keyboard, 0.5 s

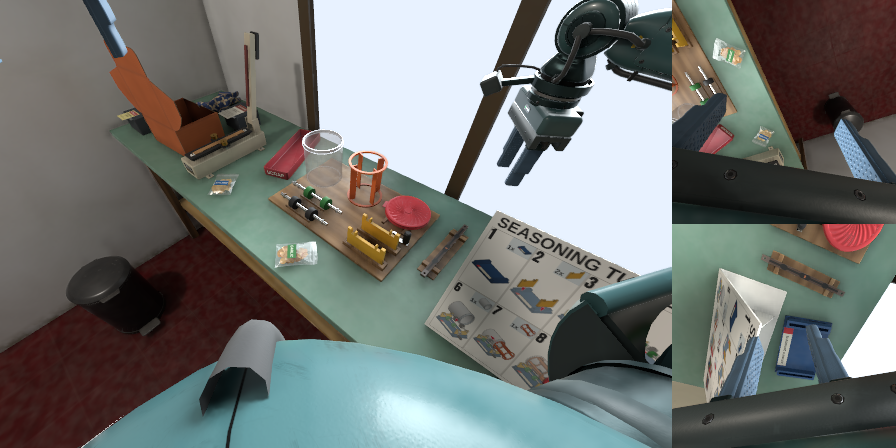R 308 287 388, 0 100 0, 15 0 99, 44. L -298 84 323, 0 100 0, -97 0 -26, 110. Base. Head -15 48. Camera 623, 0 74 67, 100 0 0

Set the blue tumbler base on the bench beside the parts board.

R> d27 f38 w18 e21
